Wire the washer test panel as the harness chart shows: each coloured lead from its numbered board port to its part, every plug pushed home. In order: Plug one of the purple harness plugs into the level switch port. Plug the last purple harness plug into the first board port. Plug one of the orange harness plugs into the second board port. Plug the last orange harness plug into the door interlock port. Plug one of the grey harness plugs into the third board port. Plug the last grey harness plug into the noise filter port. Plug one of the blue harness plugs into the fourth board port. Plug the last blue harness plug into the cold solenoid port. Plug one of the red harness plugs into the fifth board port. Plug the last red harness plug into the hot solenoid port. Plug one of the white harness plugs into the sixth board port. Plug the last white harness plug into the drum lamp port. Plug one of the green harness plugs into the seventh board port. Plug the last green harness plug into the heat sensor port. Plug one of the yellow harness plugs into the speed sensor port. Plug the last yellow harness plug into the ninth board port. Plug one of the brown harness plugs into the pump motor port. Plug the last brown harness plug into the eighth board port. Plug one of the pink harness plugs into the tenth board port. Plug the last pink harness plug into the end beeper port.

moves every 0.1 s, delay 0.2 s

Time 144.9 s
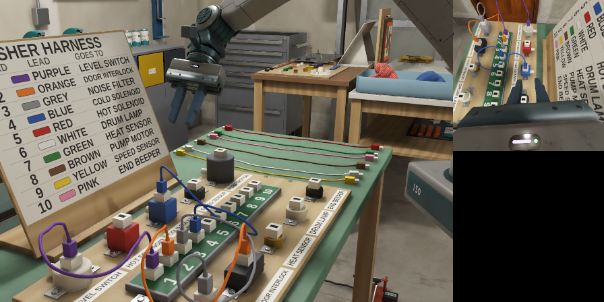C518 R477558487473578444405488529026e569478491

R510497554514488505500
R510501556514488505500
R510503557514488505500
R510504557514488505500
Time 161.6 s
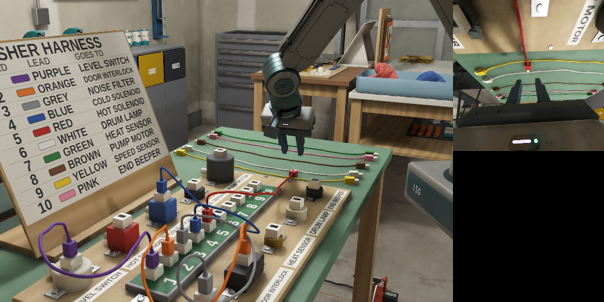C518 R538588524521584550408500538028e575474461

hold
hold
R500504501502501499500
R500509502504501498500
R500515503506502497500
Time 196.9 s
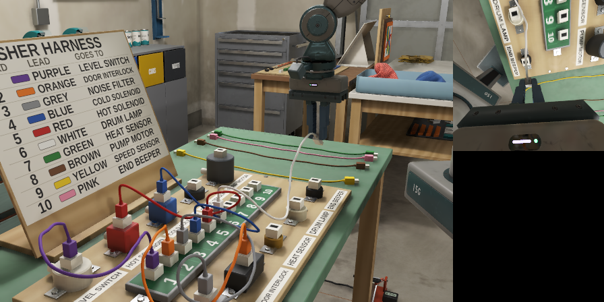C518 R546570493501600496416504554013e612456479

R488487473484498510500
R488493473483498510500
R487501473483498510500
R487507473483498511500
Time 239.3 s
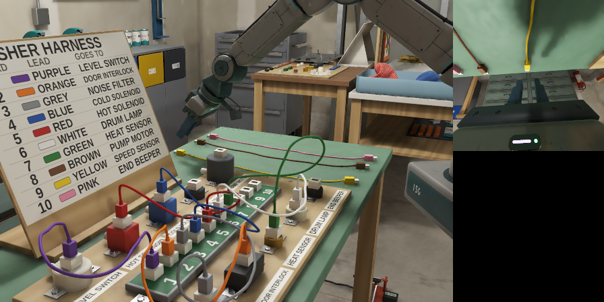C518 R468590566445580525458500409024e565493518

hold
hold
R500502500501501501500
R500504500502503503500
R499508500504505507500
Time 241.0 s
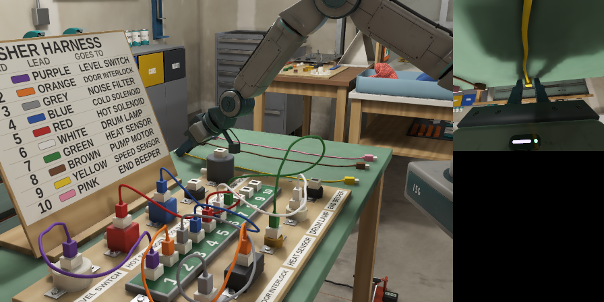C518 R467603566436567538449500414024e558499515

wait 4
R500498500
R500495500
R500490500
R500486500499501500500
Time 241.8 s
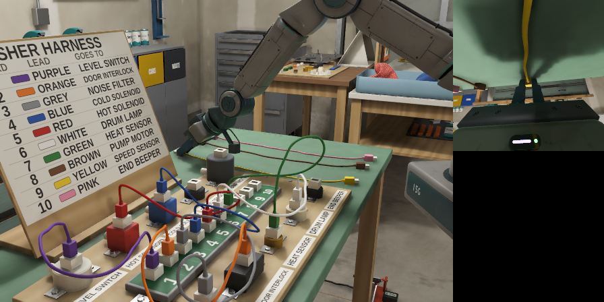C518 R467602566436567538449500414013e559499515

R501482498
R501479496497502499500
R502477492495504498500
R502477489492505498500
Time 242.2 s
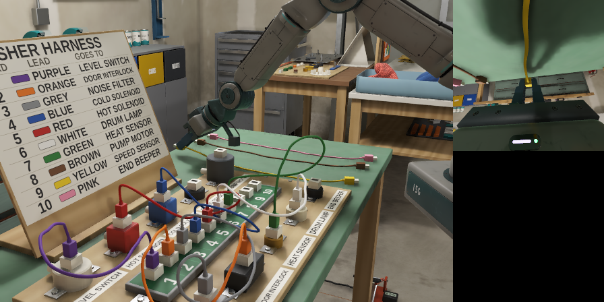C518 R468596566437568538448500415013e561494512

R502479484490507497500
R503481482488508496500
R504483478486509496500
R504483478485510496500
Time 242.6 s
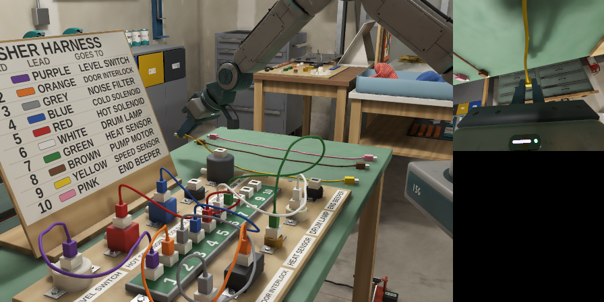C518 R469587561443574534441491420013e562488504

R504484477485511495500
R504484476485511495500
R504484476485510495500
R504483477484510496500
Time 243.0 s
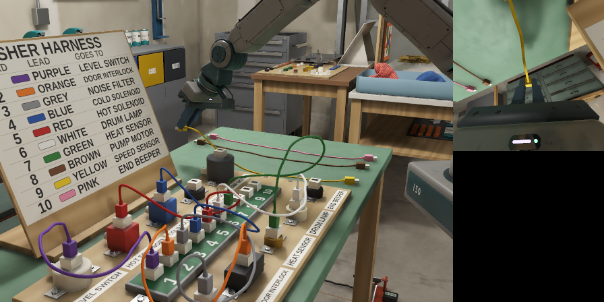C518 R471580551452584525428479433013e563485496

R504483476484510496500
R504483475485510495500
R504483476485510495500
R504484476484510495500
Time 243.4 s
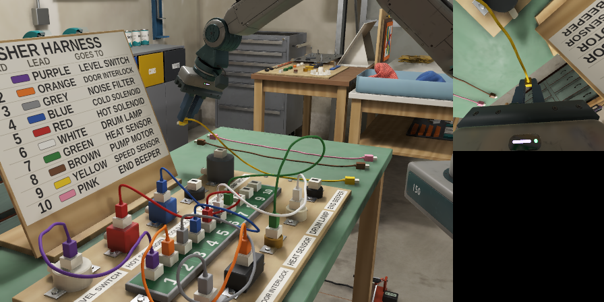C518 R473572541461591512418471451013e565482493

R504486475484510496500
R503489474485510496500
R503493474485510495500
R504497473484510495500e498501497
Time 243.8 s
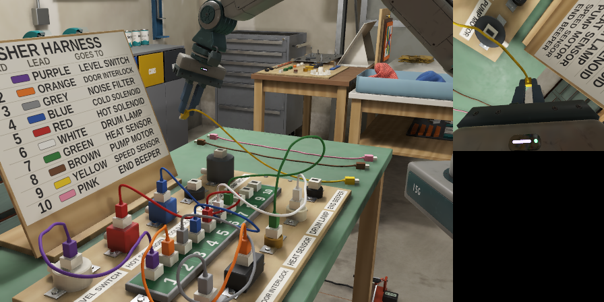C518 R474566530468595496410468471013e566481492

R504501473484511496500e499501498
R504504472485511496500
R505506473485510496500
R505508473484510495500
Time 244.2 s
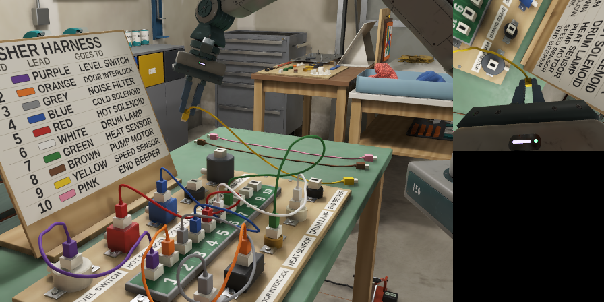C518 R476565519472594480405470493013e566481491

R504508472484510495500
R503507472485510496500
R504507472485511496500
R504507473484511496500
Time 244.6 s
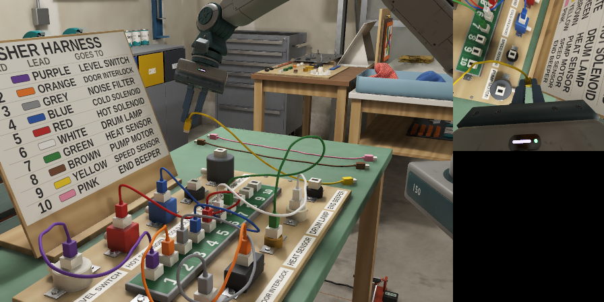C518 R478569507474589463403478513013e565482492

R504507473484510496500
R503508474485510495500
R503510476487509496500
R502513480489508497500
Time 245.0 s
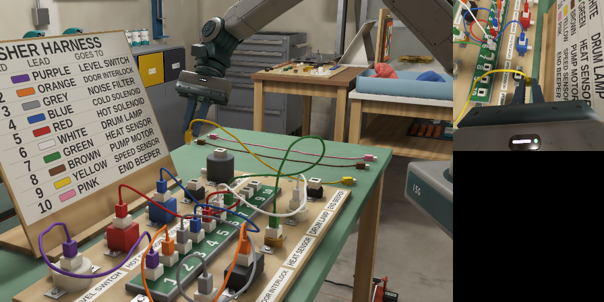C518 R480572495473581448406489532013e565482493

R502514484491506498500
R502515488493504498500
R501515493496502499500
R501513497498501499500
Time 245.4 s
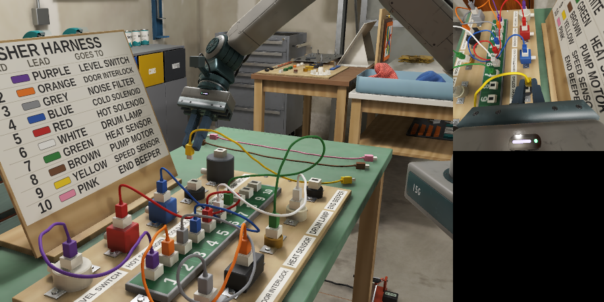C518 R481577487470574439410499543013e564484494

R501509499
R500506500
R500503500
R500501500
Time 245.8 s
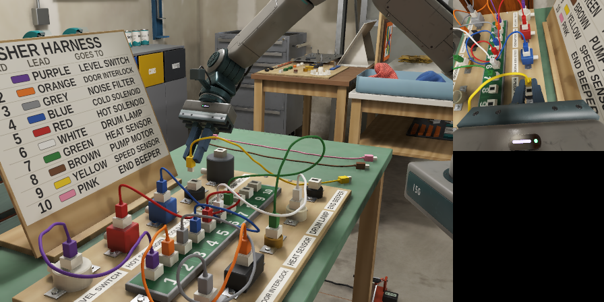C518 R481582486470572437410501544013e562486495

hold
hold
R501504502501501501500
R503509504
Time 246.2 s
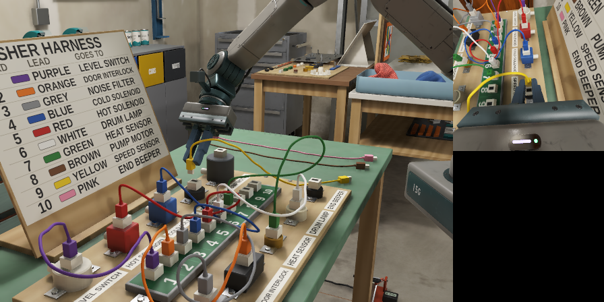C518 R481583486470572437410501544013e562486495

R504511505
R504510505
R502509502
R501507500
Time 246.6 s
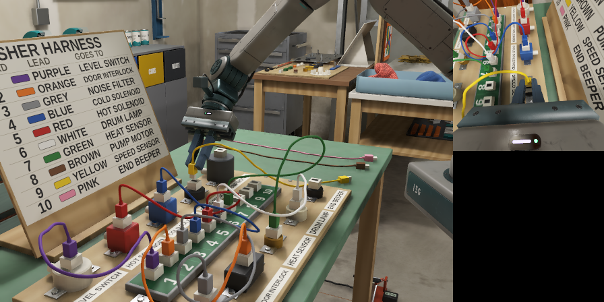C518 R482587488469572438411500545013e561487496

R500507499501500500500
R500508499
R499507499
hold
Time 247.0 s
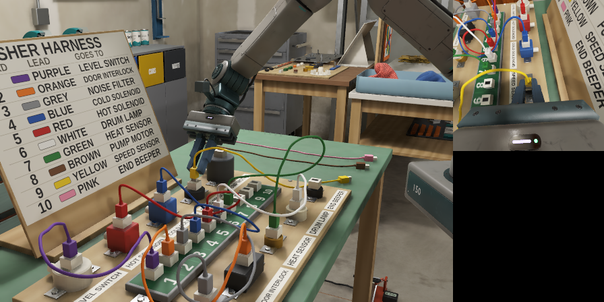C518 R482589488469572439411499545013e560488496

R499505499
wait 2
R499508498501500499500
R499510498
R499513497
R499513497501500499500
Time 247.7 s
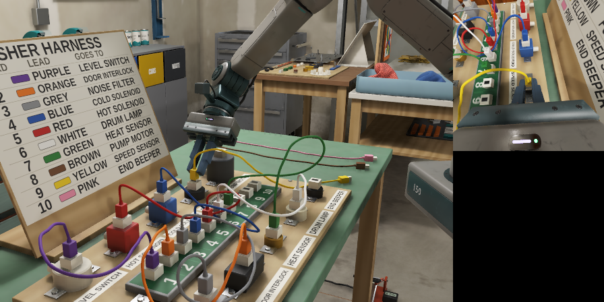C518 R482589488469573439411499545013e560488497

R499512497
hold
hold
hold
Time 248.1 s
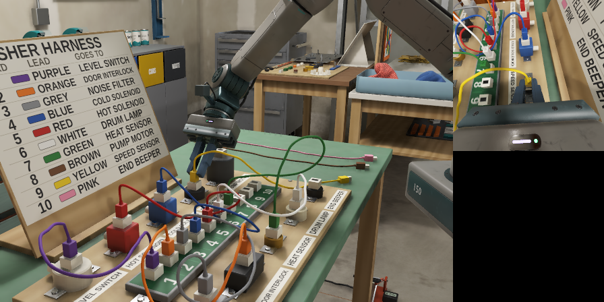C518 R482590488468572439411499545013e560489497

R499506498
R500501499500500499500
R500499500
R500497500
hold
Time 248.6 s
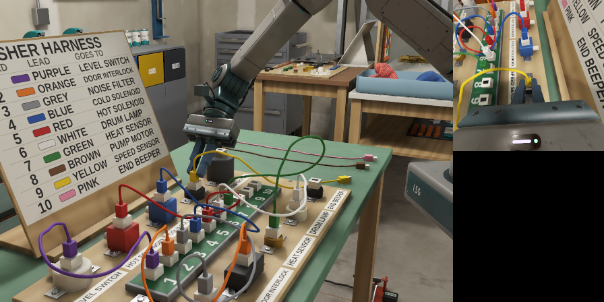C518 R482590488469573439411500545013e560489497

hold
R500499499
R500501499
R500502500
R500502500500500500513
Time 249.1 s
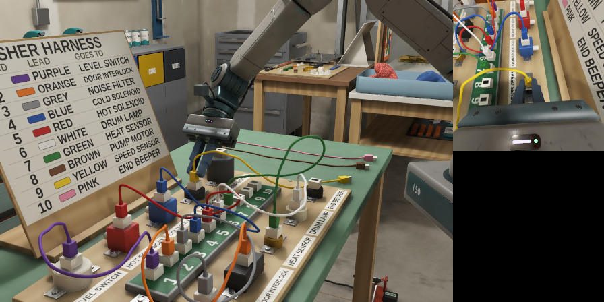C518 R482590488469573439411500545013e560489496

hold
hold
hold
hold
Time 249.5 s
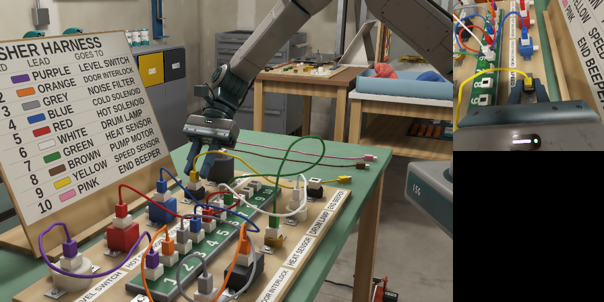C518 R482590488469573439411500545026e560489497

R501498501
R502494503
R503489506
R504485509
R506479511
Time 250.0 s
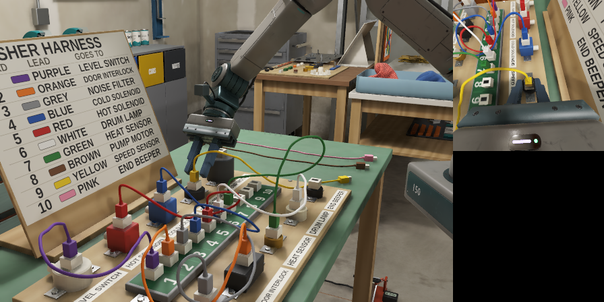C518 R483589488469573439411499545026e561487497

R508473513
R512468514502501498500
R516466515504502496500
R519465513506503494500
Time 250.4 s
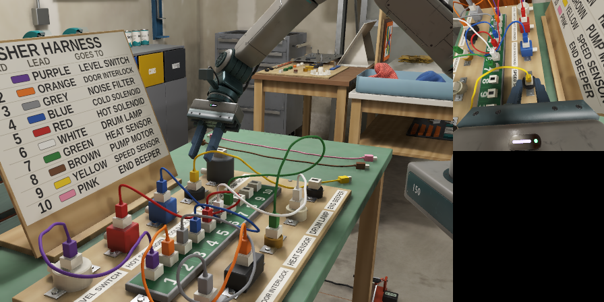C518 R486579494469573439411500545026e567481497

R522467511508504492500
R525470509510504491500
R528474507511505489500
R531481507512506488500
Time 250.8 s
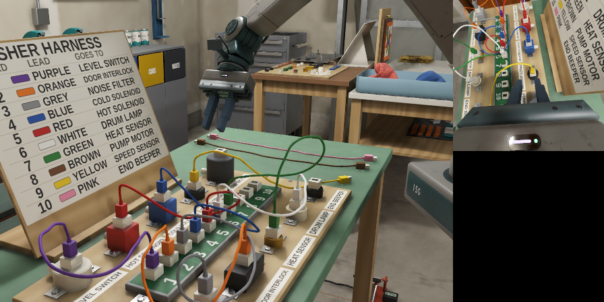C518 R494565499473582449413503550026e578472491

R533489507513506488500
R535498507513505487500
R536506508513505487500
R536515509513506487500
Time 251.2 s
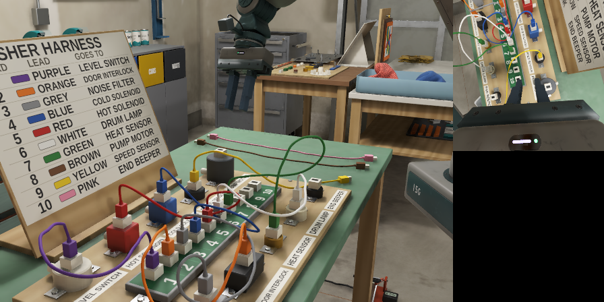C518 R507558502484593466419507558026e588465484

R537521508513506487500
R538524508514506487500
R538523508514506488500e502499485
R539523508513506488500
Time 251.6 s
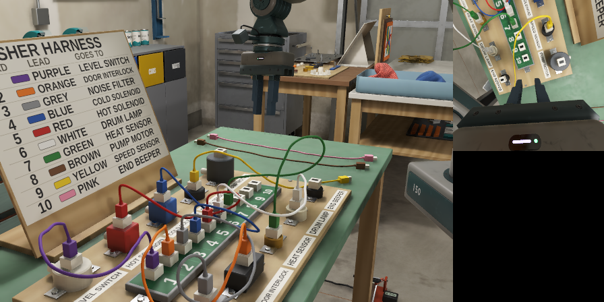C518 R523564506499599485426509567026e592463479

R539523508513506487500
R538522509513506487500
R538521509513506488500
R539522508513506488500
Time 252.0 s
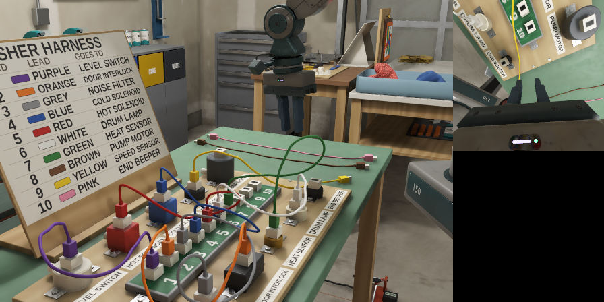C518 R539574510516599504434508575026e591463474

R538521508513506488500
R535519507512505488500
R531516506511505490500
R525513505509504492500
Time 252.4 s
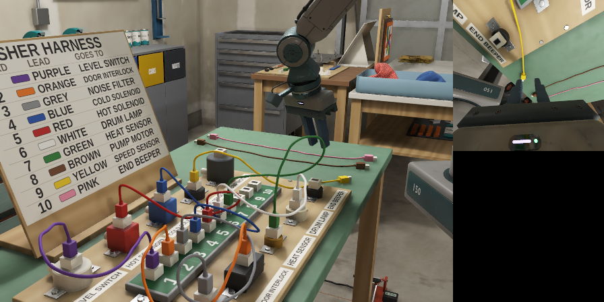C518 R555583513534592520442504581026e586467467

R519510504507503493500
R513507503504502495500
R508504501502501497500
R504502500501501499500
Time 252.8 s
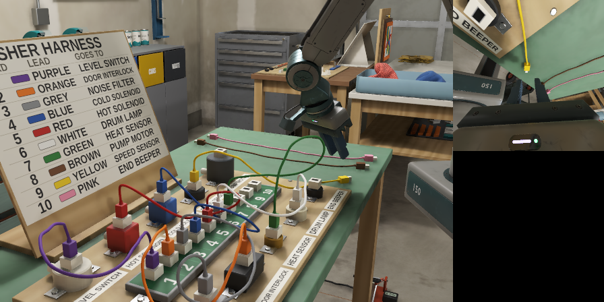C518 R565588515545585528447500585026e580471462

hold
hold
hold
R500502501501501499500
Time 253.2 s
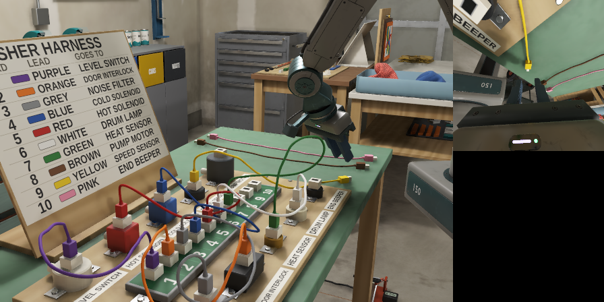C518 R566589516547584529448500585026e580471461

R501506501501503498500
R501511501502506495500
R502515501503509494500
R501517502503508494500
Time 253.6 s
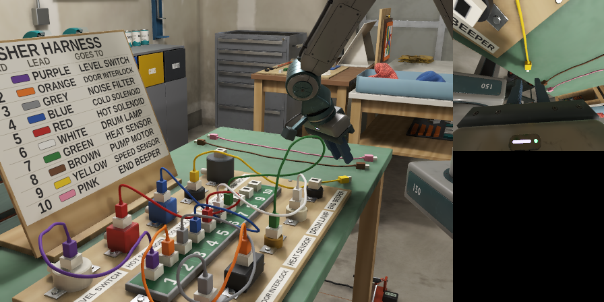C518 R567591516551581528452500588026e575475460

R501517502502506495500
R501517501501504497500
R500516500
R500512500
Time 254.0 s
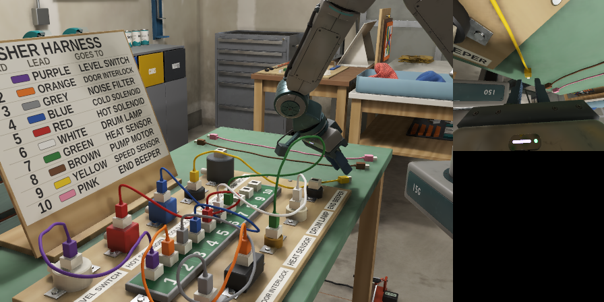C518 R567599516559576525460500592026e565484459

R500508500
R501505500
hold
hold
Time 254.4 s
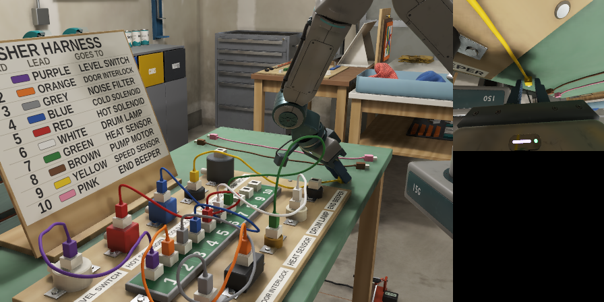C518 R567603516559576525461500592026e562487460

R499500500500500500474
hold
R500500500
hold
hold
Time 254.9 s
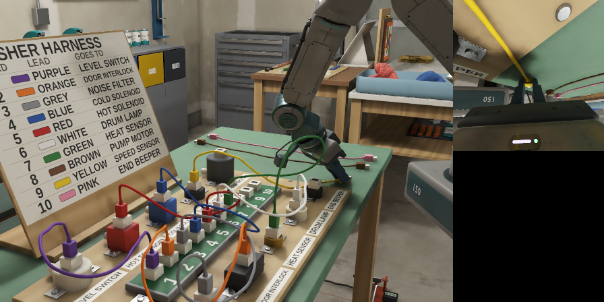C518 R567603516559576525461500592015e562487459

hold
R500498500
R500495500
R500490500
R500485500500500501500
R498481500499501502500
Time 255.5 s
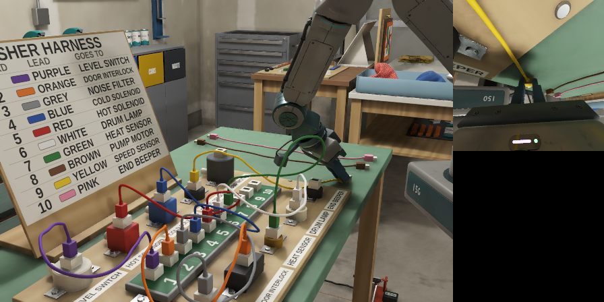C518 R567601516559577525461500592015e564485459

R495478500498501503500
R491476499496501506500
R488476498495502508500
R484477497494503511500
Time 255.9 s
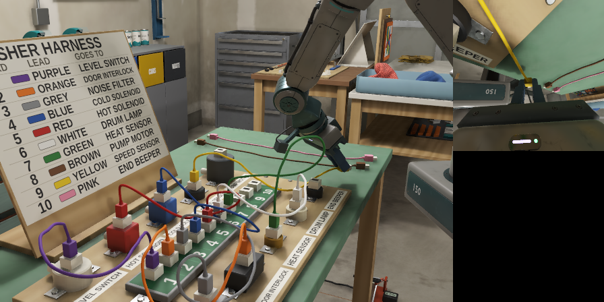C518 R566593516556579523461501592015e572478461

R480480497492504513500
R478481497491504515500
R477481497491504517500
R476481496491504517500
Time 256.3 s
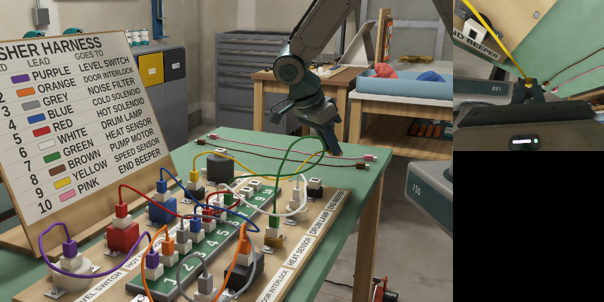C518 R559584515543590512465504594015e582468468

R476481496490504517500
R475481496490504517500
R475480497490504517500
R476479497491504516500
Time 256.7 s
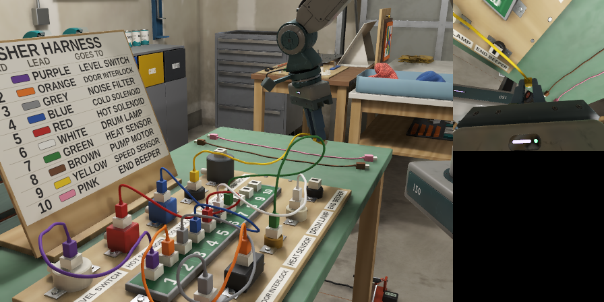C518 R549576513520598497469509595015e593462475

R476480497491504516500
R476482495492505516500
R477484494493506516500
R478489491495508516500
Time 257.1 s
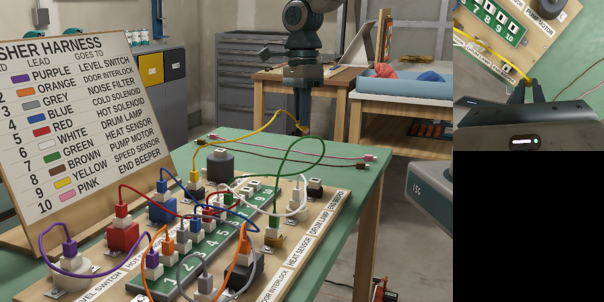C518 R538567512496599483472515595015e601459480

R479494488497509515500
R481500486500511513500
R482504483503513512500
R483507482505515511500
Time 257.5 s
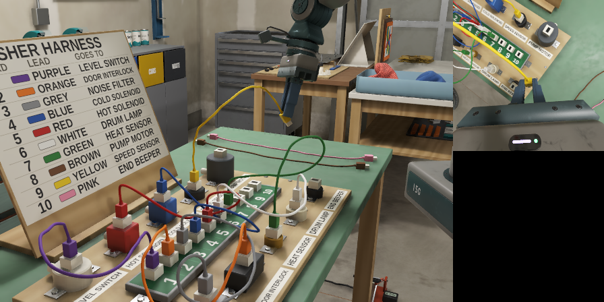C518 R529563508472594479480515597015e607457481

R483510481505515511500
R483511480505515511500
R485510481505515510500
R490507486504512508500
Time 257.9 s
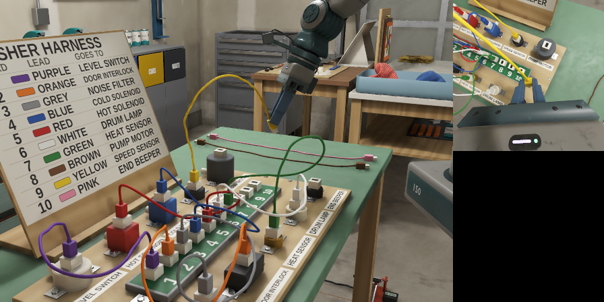C518 R521567500454588493499508600015e609457479

R493505491503508505500
R494503494502505504500
R495503494502505503500
R497505495502505503500e497501511
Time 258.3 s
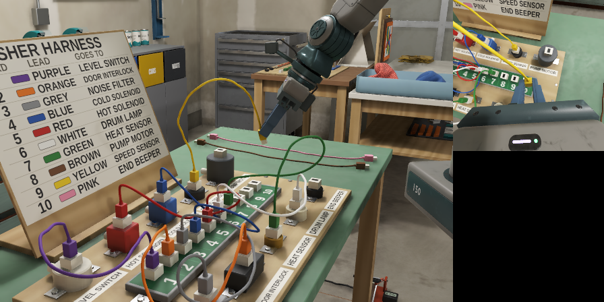C518 R517570494445583505514503599015e608457477

R495505492502506504500e495501516
R490505489503510508500e488503514
R486508483504513510500e478507505
R486512481505513509500e471510498
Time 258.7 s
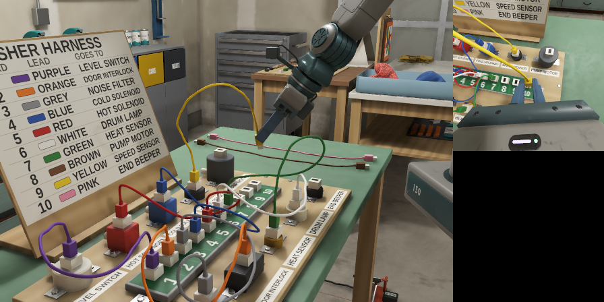C518 R515572491441580513523501597015e605458481

R488515484504511508500
R491515488503508507500
R494516491503506505500
R497515495502504503500
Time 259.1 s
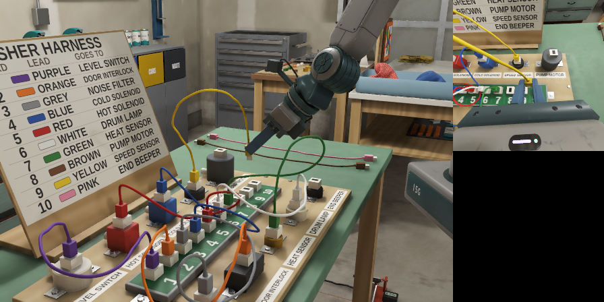C518 R509577484435570528540500592015e592462480

R498514498
R499510499500501501500
R500506500
hold
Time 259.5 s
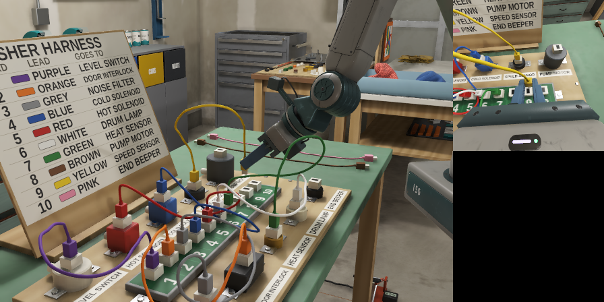C518 R508583482434567533544500590015e585466479

hold
R500500500
hold
hold
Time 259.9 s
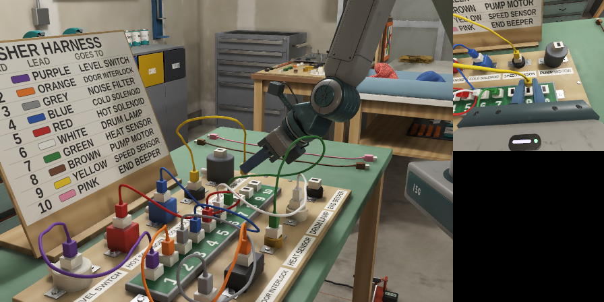C518 R508584482433567533545500589015e584467479

hold
hold
hold
R501504499
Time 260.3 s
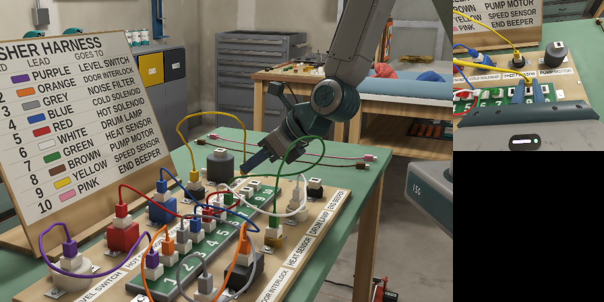C518 R508584482433567533545500589015e584467479

R502508497
R503510496
R503510496
R501509498
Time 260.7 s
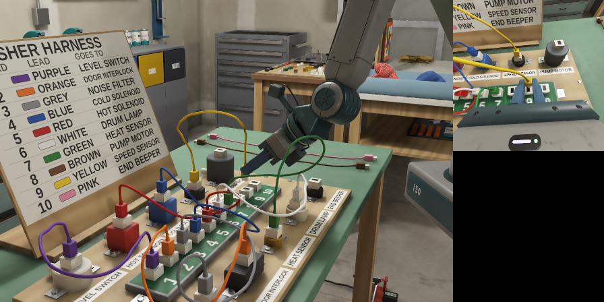C518 R508586481433567533545500590015e581468479

R499508500
R499507501
R500506500
R500506500
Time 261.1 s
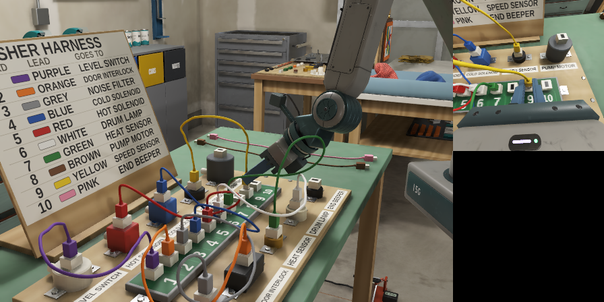C518 R509590481433567533545500589015e578470479

hold
hold
hold
R499506501
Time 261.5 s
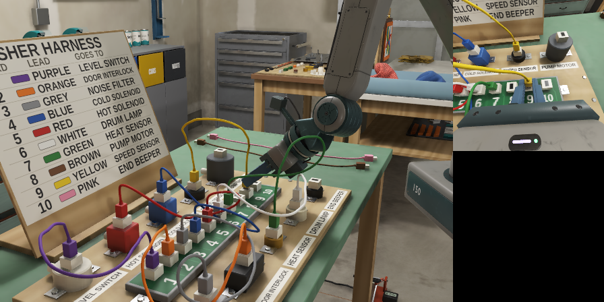C518 R509591481433566534545500589015e577471479

R498510501
R497513502499500498500
R497514502
R497511502
